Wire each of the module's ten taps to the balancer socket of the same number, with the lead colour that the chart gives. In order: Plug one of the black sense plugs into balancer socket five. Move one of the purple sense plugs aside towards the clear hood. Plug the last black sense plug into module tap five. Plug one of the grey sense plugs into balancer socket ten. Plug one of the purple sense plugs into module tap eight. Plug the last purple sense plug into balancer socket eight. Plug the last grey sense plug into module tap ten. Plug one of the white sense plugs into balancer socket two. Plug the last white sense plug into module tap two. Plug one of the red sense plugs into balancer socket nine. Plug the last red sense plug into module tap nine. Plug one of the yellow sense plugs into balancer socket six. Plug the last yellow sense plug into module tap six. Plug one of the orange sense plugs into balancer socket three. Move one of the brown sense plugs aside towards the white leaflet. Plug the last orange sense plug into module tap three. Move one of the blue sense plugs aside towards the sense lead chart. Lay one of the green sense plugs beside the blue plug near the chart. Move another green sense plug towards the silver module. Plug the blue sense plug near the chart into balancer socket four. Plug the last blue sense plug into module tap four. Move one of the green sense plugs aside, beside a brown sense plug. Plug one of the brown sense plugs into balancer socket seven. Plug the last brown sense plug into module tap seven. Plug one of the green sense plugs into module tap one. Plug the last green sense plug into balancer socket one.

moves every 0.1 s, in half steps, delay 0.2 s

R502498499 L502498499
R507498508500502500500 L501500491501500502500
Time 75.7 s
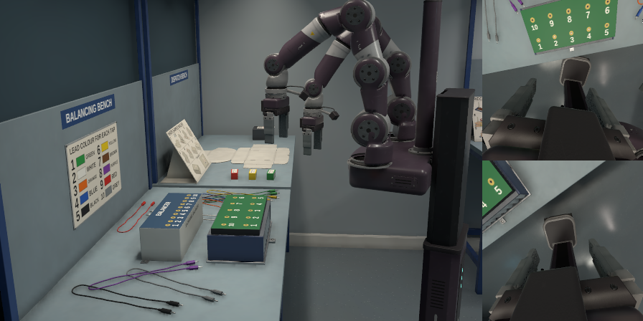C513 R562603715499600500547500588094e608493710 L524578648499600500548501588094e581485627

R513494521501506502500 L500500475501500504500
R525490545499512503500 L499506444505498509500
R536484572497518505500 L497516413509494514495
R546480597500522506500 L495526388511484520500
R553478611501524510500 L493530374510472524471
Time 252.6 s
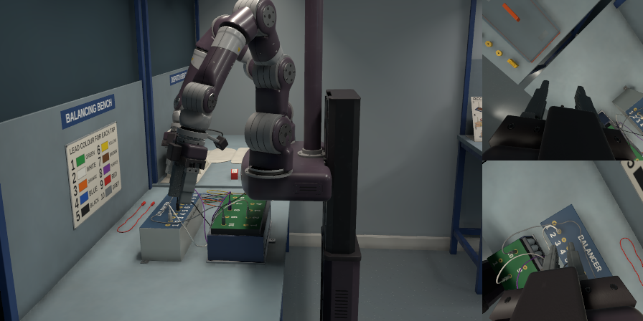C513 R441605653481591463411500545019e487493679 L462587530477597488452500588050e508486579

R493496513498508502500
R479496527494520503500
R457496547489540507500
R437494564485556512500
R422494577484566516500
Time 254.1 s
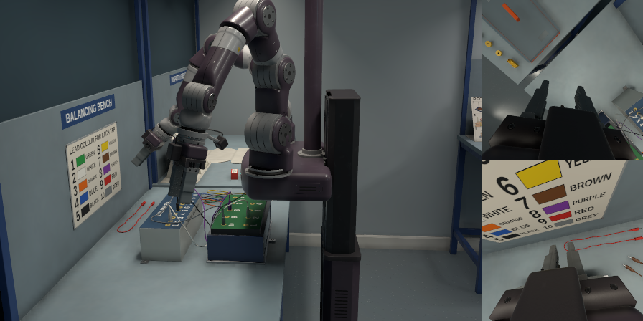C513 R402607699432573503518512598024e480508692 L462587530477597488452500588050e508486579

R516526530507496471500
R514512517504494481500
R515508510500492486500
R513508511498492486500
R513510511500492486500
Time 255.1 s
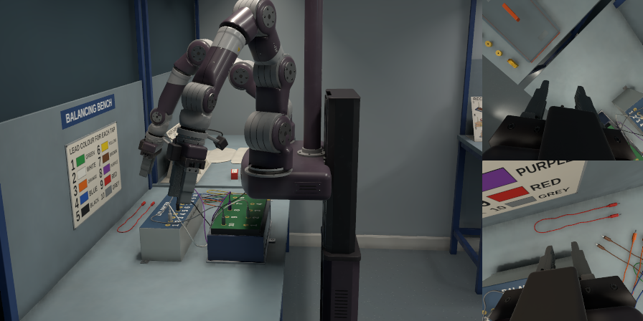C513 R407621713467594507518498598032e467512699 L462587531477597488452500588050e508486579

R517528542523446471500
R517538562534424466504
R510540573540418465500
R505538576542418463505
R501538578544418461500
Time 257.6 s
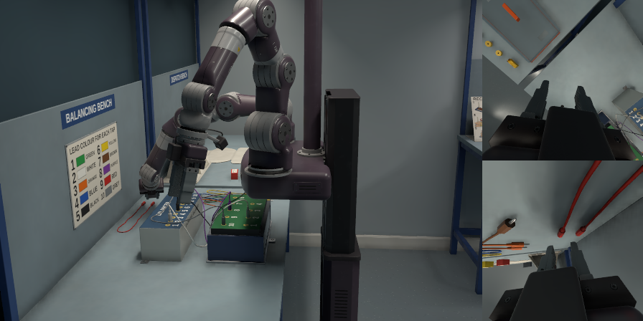C513 R403660764485564575402500480030e452568708 L462587531477597488452500588050e508486579

R498524500
R500516500
R502508498
R502506498500500500471
hold
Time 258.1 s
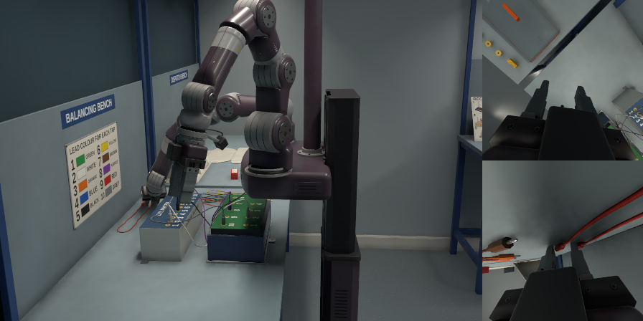C513 R401666764474565572406500466029e454572710 L462587531477597488452500588050e508486579

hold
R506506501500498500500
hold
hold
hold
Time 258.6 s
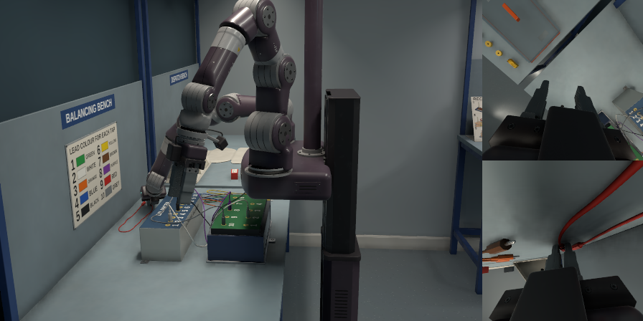C513 R401666764473564572406500465010e454573709 L462587530477597488452500588050e508486579

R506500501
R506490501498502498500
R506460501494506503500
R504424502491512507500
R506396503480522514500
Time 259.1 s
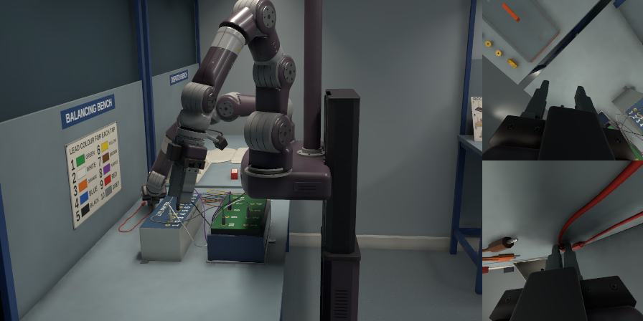C513 R401665764474565572406500466010e454571710 L462587531477597488452500588050e508486579

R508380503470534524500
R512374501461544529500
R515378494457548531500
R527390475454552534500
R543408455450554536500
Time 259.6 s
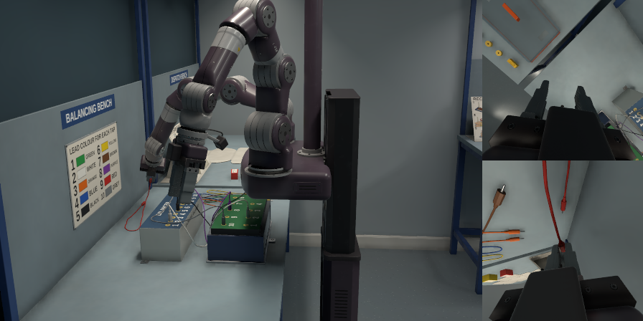C513 R403637764477576561403476494010e456543712 L462587531477597488452500588050e508486579

R557436431448556538500
R567462414448556538500
R572482405450554536500
R570492405450552536500
R566498410454548534500
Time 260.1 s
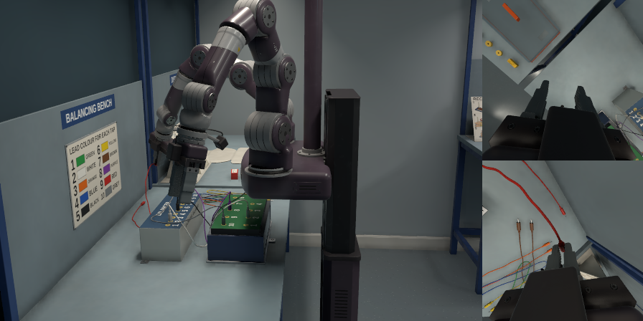C513 R415620749472589537426456551010e468516711 L462587531477597488452500588050e508486579

R563498414457546531500
R562498410457546531500
R564496406455546531500
R560498409459540529500
R554498413463534526500e566498464
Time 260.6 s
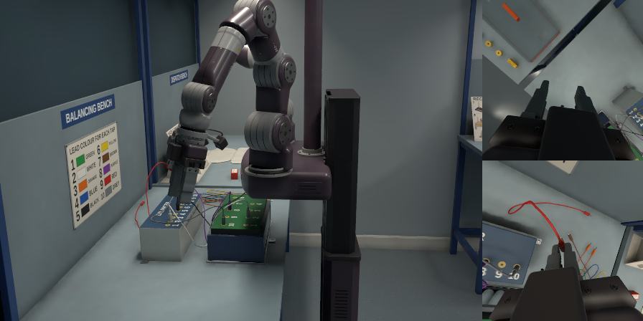C513 R430618727456588517469468589010e488510702 L462587531477597488452500588050e508486579

R553506415467532524500e533490474 Le500502500
R551516418468532522500e504488481 Le500504500
R543536433474528519500e475512493
R531558452478522517500e446540504
R519556474485514512500e443544511
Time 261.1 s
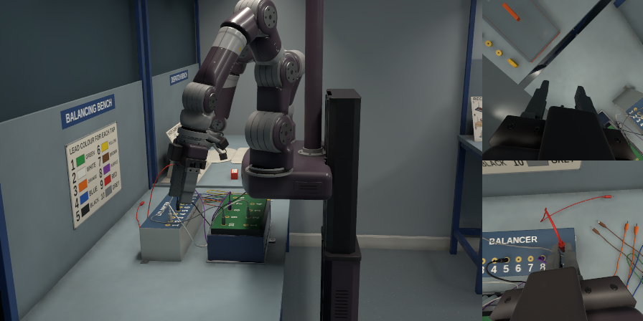C513 R443619707442581508501491600010e503509693 L462587530477597488452500588050e508486579

R511536489e461532509
R506518497e474516505
R504510500
R502506500
hold
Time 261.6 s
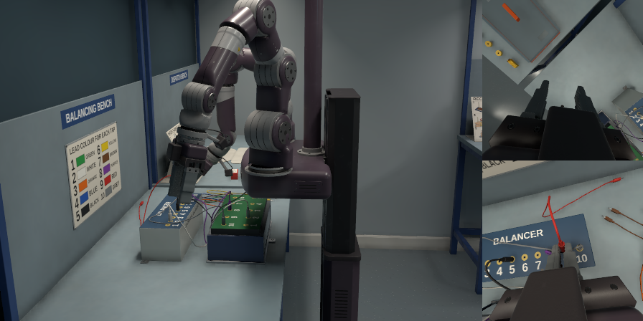C513 R447630700436577506512502599010e492517694 L462587531477597488452500588050e508486579

hold
hold
R500486500501492508500
R500472498500484516500
R502462500499476524500
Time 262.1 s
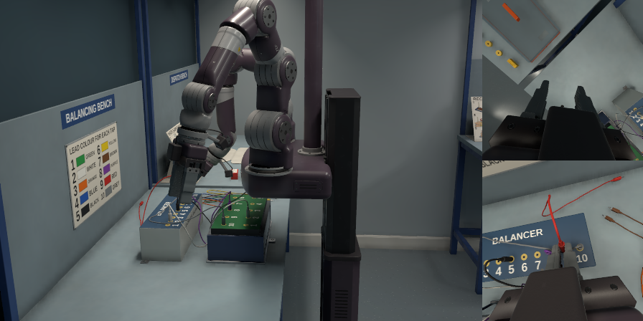C513 R447630700436577506512502599010e492517695 L462587530477597488452500588050e508486579

R506460501499472528500
R511468505499474528500
R517480508499478522500
R517502506500486514500
R510520503
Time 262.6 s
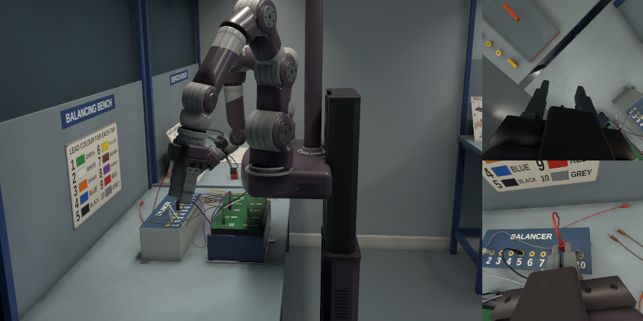C513 R449622700422562491490502599010e497517703 L462587530477597488452500588050e508486579

R504534502
R500536500
R494532499
R486524498
R484512498
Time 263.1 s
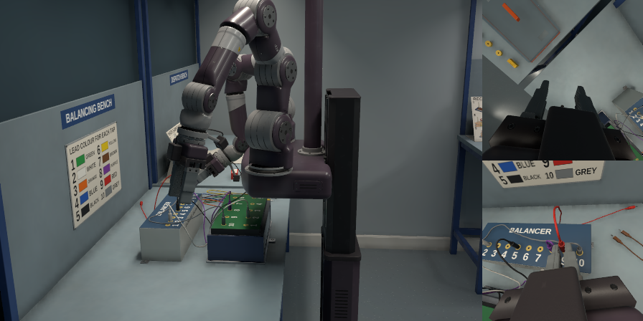C513 R450628701420558487486502599010e497525709 L462587531477597488452500588050e508486579

R486504500
R492500499
hold
hold
hold
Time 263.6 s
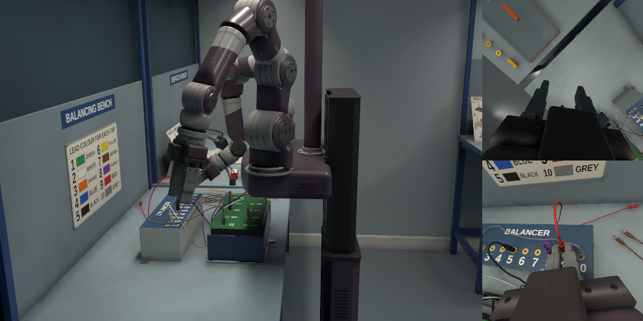C513 R447631701420558488486502599010e494528708 L462587531477597488452500588050e508486579

hold
R502502502
R506506501
R506510501500500502500
R504510502
R500508500
R498506500
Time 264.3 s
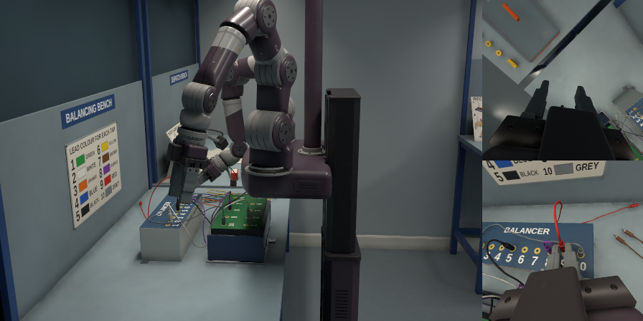C513 R448632701420558488486501599010e494530709 L462587531477597488452500588050e508486579

R496504500
R496504500
R498506500
R500510500
R500516500
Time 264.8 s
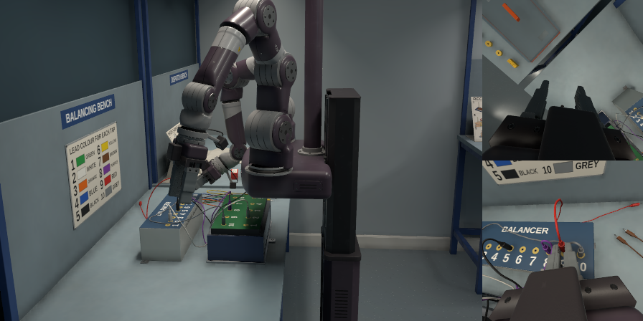C513 R447634701419558488486501599010e493532709 L462587531477597488452500588050e508486579

R500522500
R500528500
R502534500
R502538500
R502538500
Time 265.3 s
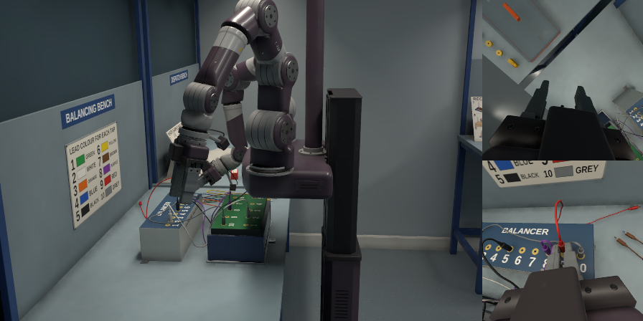C513 R447634701417554488486500599010e493534710 L463587530477597488452500588050e508486579

hold
hold
hold
R502506500499500494500
R500490500500500498500
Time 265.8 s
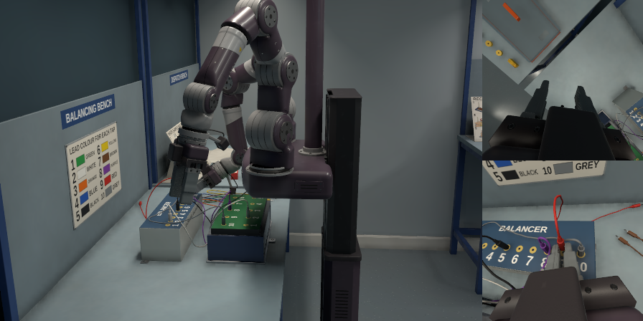C513 R447637701417554488486501599010e492537711 L463587530477597488452500588050e508486579

R496478502500498502500
R500478500
R502486500
Re480502514
Re478504515
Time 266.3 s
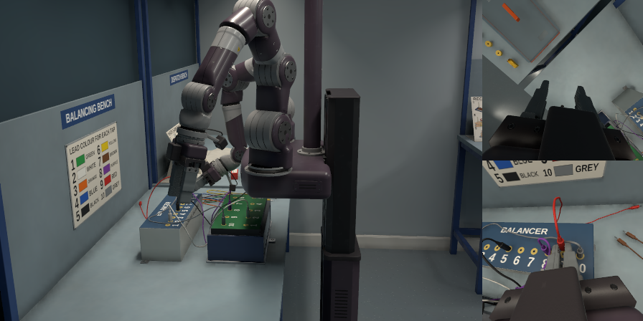C513 R447634701417554487485501599010e493534710 L462587531477597488452500588050e508486579

hold
hold
hold
hold
R502494500
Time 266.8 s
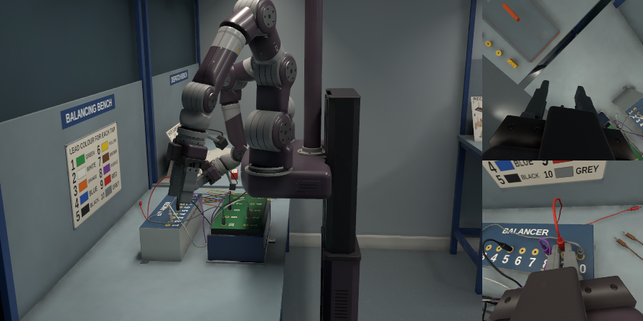C513 R447634701417554487485501599010e491534712 L462587531477597488452500588050e508486579

R500486500
R500466500
R502444500502502498500
R503424506506504485500
R510418517513508470500
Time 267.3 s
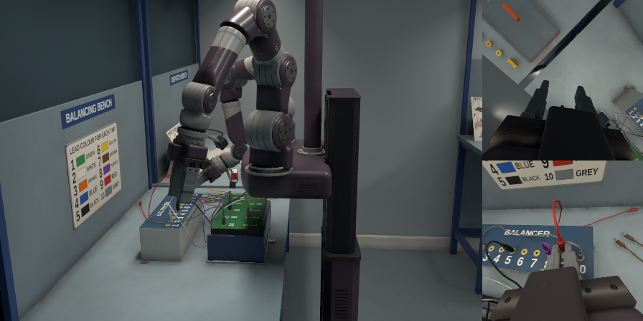C513 R447630701417554487485501599010e492530711 L462587531477597488452500588050e508486579

R526444547513522454500
R541478578512540444500
R544508590505554437500
R542528582497558436500
R531540559487546443500
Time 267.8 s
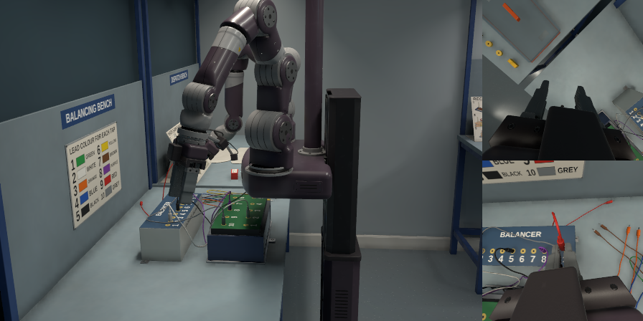C513 R452616710436576504500494600010e502504700 L462587530477597488452500588050e508486579

R520544538482532450500
R516544532481522454500
R513544529479514458500
R511544525478508464500
R510542521480504468500
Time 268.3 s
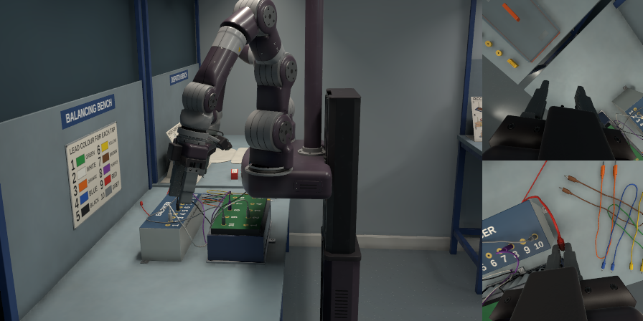C513 R459625724483598510533496594010e488503707 L462587530477597488452500588050e508486579

R512546521482498466500
R513560529483478456500
R514574537486460447500
R515582541492452445500
R512580535498454448500
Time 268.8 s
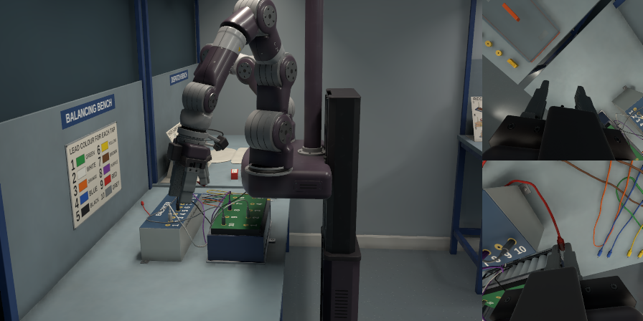C513 R461638730517598492530502595010e474518720 L462587530477597488452500588050e508486579

R509568525504464461500
R506554513505474475500
R505538506503486490500
R502524502502494498500
R500514500
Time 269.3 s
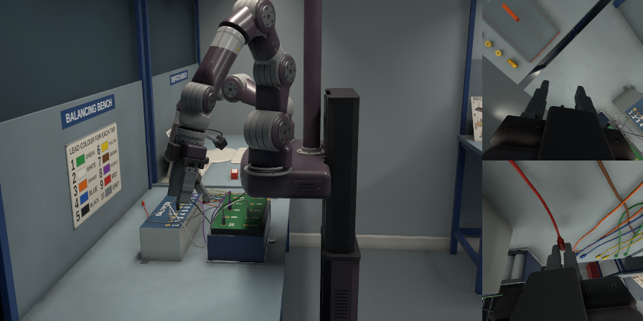C513 R464657738556583501497500600010e460548721 L462587531477597488452500588050e508486579

R500508500
hold
hold
hold
Re486496504
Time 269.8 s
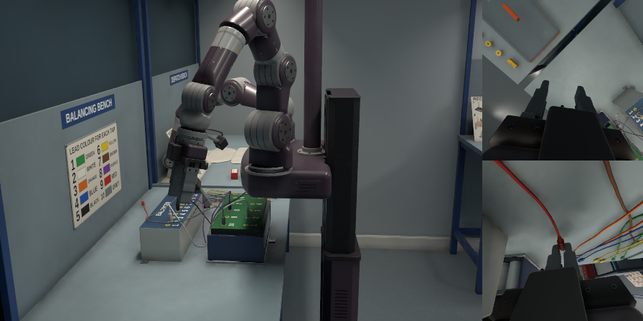C513 R464661738557582503495500600010e460553721 L462587531477597488452500588050e508486579

Re486496504
R502498498
Re486496504
R502498498e486496504
Re486496504
Re486496504
Re486496504
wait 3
R504502500500500498500
R504508500
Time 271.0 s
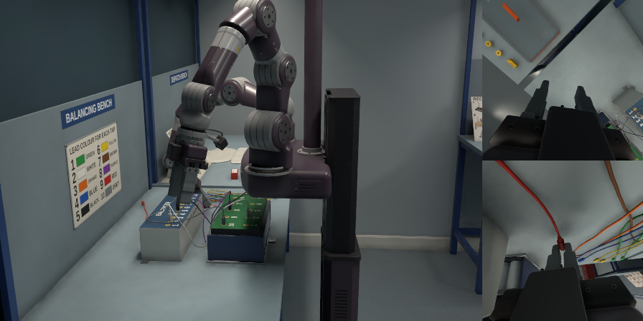C513 R464661738557582503495500600010e460553721 L462587531477597488452500588050e508486579

R502510500
R502510500
R502510500
R502510500
R502510500
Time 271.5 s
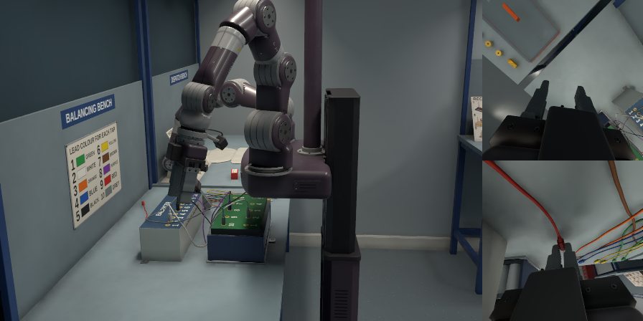C513 R464663738558582503495500600010e459555721 L462587531477597488452500588050e508486579

R502510500
R502512500
R502510500
R502498500
hold
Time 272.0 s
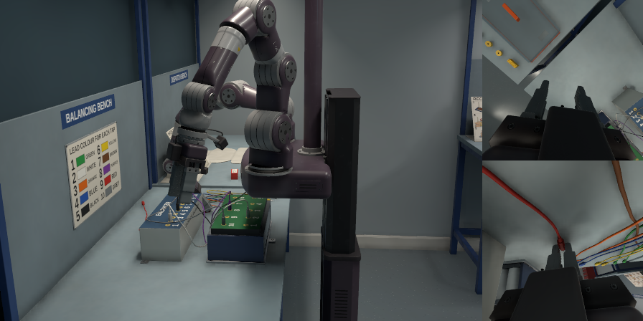C513 R464666738558582503495500600010e459558721 L462587530477597488452500588050e508486579

hold
hold
hold
hold
R502498500500500500520
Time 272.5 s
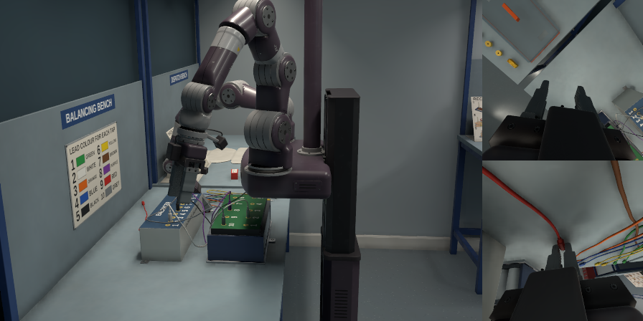C513 R464666738558582503495500600010e459558721 L462587531477597488452500588050e508486579

R502496500
hold
R500494500500500500510
R498480498
R496460498
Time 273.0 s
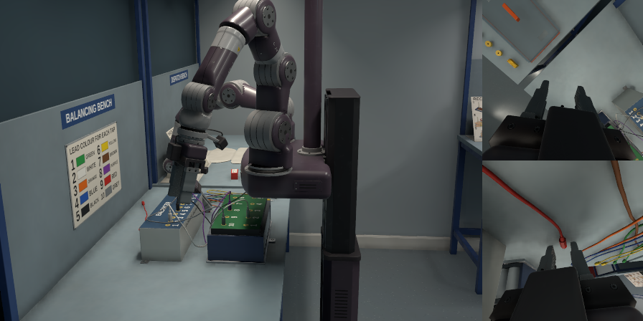C513 R464665738558582503495500600040e459557721 L462587531477597488452500588050e508486579

R496448498
R498450498
R498468500
hold
R502498500
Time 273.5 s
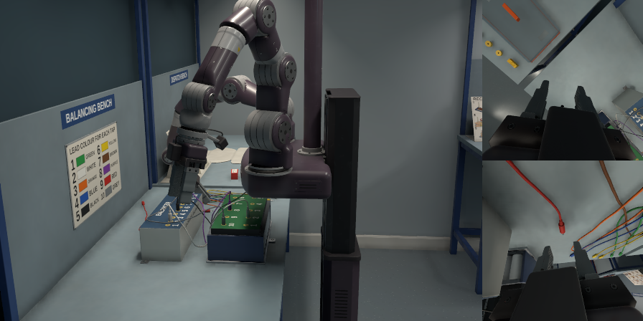C513 R463655738557582503495500600040e460549720 L462587531477597488452500588050e508486579

hold
R502498500
R495498507500494502500
R482498516502486502500
R456500539507464505500
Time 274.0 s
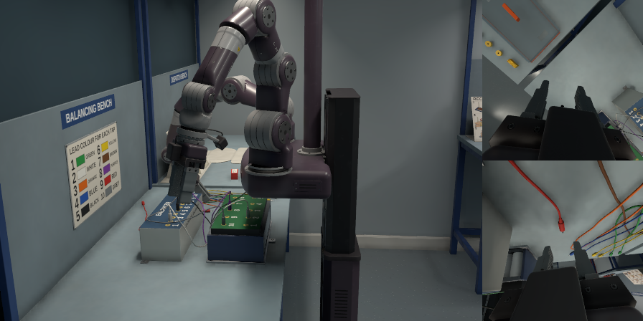C513 R462655738558582503495500600040e459548720 L462587531477597488452500588050e508486579

R431500562511442509500
R414500576513422507500
R406498577513412505500
R401496570514406500500
R398494558514402496495
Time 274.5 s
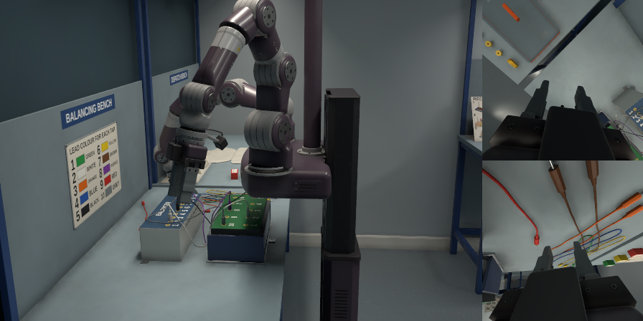C513 R447655751546583533451493587040e457550717 L462587531477597488452500588050e508486579

R393492547515402492500
R387490535517402492496
R380490524521404492500
R375490512521408490500
R378496506521420490500e485532494
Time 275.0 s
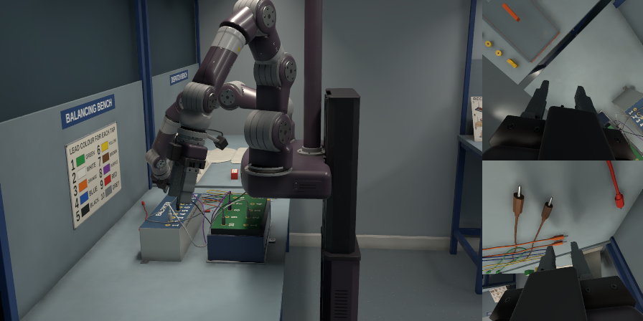C513 R419653764506575566402491519031e454554712 L462587531477597488452500588050e508486579

R388502503519432490500
R428518500513456494500
R466524500506480501500
R492518499
hold
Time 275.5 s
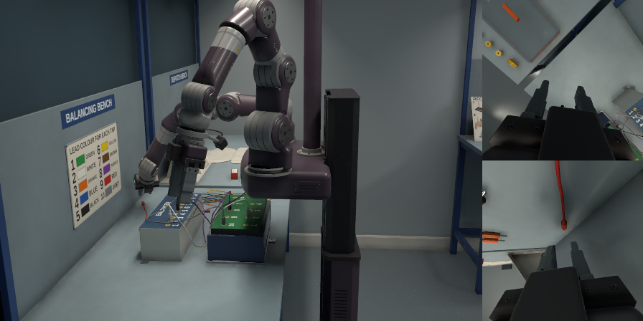C513 R394655766474565571407501464031e452564710 L462587531477597488452500588050e508486580

hold
R502500500
R500500500500498500495
R498506500502496500500
R496514500502492502500
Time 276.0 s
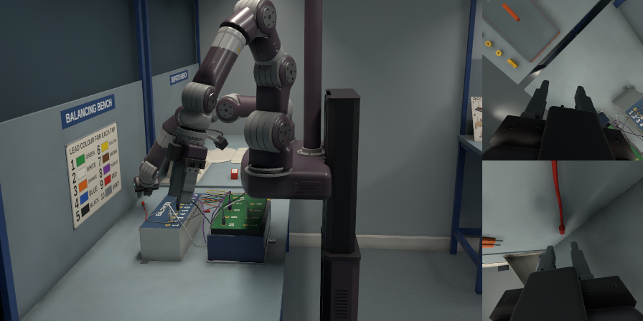C513 R394657765472565571407500463031e452567710 L462587531477597488452500588050e508486580

R494526501500484502500
R490534501500478502500
R494536499500484500500
R500528498
R502516500
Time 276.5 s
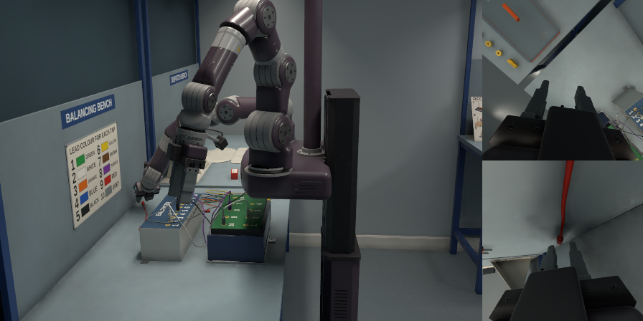C513 R392663766463564568412500452026e453571711 L462587531477597488452500588050e508486580

R502508500
hold
hold
hold
R502506500498500500474
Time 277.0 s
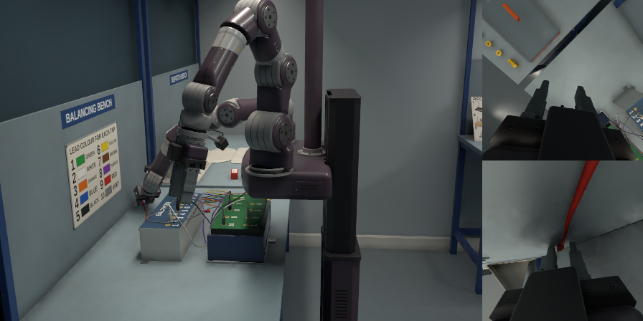C513 R391666766462563568413500451026e454576711 L462587530477597488452500588050e508486579

hold
hold
hold
hold
hold
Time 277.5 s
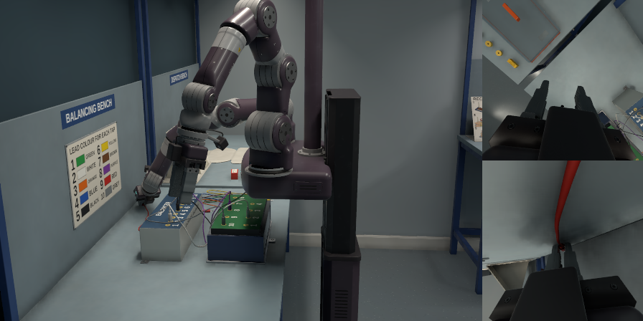C513 R391666765462563567413499451010e454576711 L462587530477597488452500588050e508486579

R504498502
R506486499
R521454492492510501500
R538422482482522504500
R561402469471542507500
R578400461461558509500
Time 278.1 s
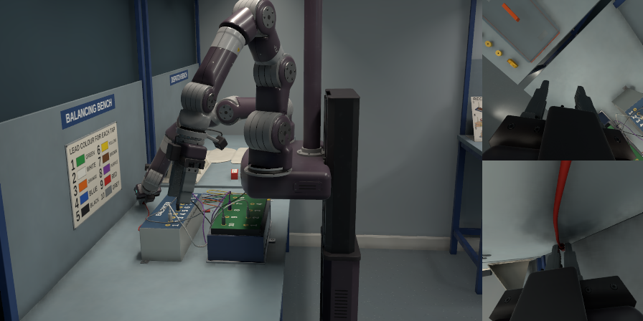C513 R392663765463565567412498453010e453570711 L462587531477597488452500588050e508487580

R585406452455568513500
R585414448454574517500
R582422446456578521500
R582424444458582523500
R580428441461584525500
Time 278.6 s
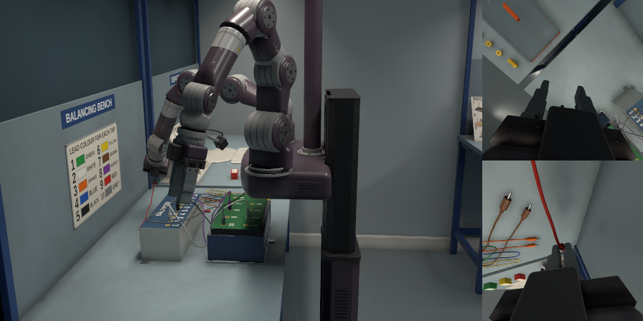C513 R408641756481580557402480496010e457534710 L462587530477597488452500588050e508486580

R578432439461584525500
R579440437461586525500
R579446433462588522500
R583460430464588518500
R586474428464588516500
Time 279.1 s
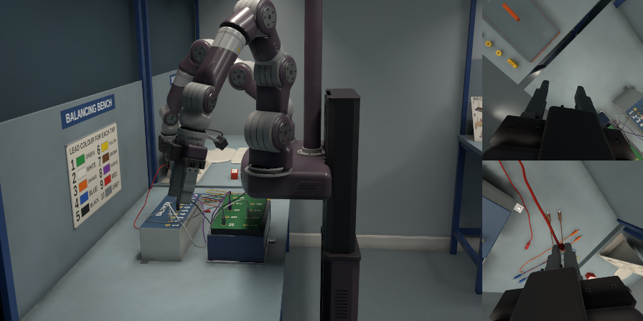C513 R430621740494595531439472574010e470509707 L462587531477597488452500588050e508486580

R588488423468584518500
R584496424474574519500
R564500440486548518500
R540500463496522517500
R523500473504508516500
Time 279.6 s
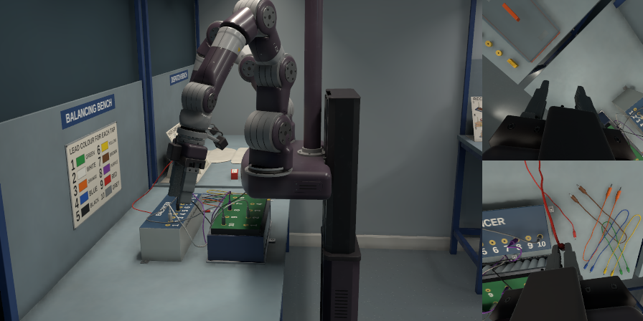C513 R451615721490599508509492599010e485496704 L462587531477597488452500588050e508486579

R521500473506504517500
R521502469506502517500
R516504466504500520500
R510504467504498522500
R508502467504498522500
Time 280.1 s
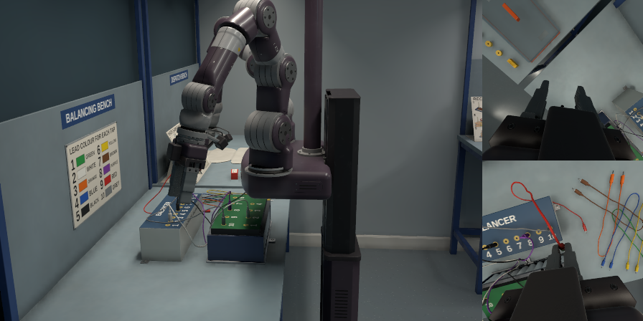C513 R458616713476596511521494598010e490493700 L462587531477597488452500588050e508486580

R506502467504498522500
R471504457503504530500
R423512446501512542500
R421538461499520540500
R455568491499524530500
